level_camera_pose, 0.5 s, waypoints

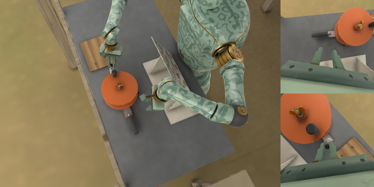R -136 1135 608, -5 94 -34, -99 -1 14, 15. L 62 1054 349, -34 94 -1, -4 0 100, 32. Base. Camera 1276, 2 93 36, 100 -2 0
R466784402495594466401499514015 L516764337466594499496500600032 B500500500

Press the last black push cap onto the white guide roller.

R466785401495594466401499514000
